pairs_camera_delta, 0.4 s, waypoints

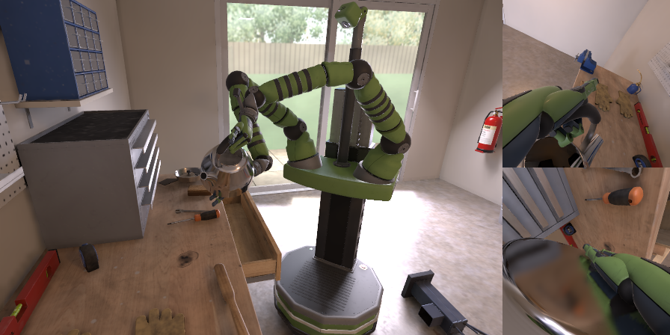R -75 5 980, -26 -26 -93, -52 85 -9, 31, tips 63 122 84, 27 162 112, 4 174 119. L -104 -50 912, -75 66 -5, -52 -54 66, 0, tips 77 -111 91, 22 -38 69, 5 -39 63. Camera 584, 1 -94 -35

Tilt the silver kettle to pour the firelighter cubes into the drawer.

R: position x=-1 y=+8 z=+1 rotation rx=+17.4 ry=-12.2 rz=+2.7 grip=-1 thumb thumb_x=+0 thumb_y=+0 thumb_z=+1 index index_x=+0 index_y=+0 index_z=+0 middle middle_x=+0 middle_y=-1 middle_z=+0 | L: position x=+16 y=+32 z=+1 rotation rx=+14.6 ry=-14.1 rz=+3.2 thumb thumb_x=-4 thumb_y=-1 thumb_z=+1 index index_x=+0 index_y=-1 index_z=-4 middle middle_x=+1 middle_y=-3 middle_z=-3
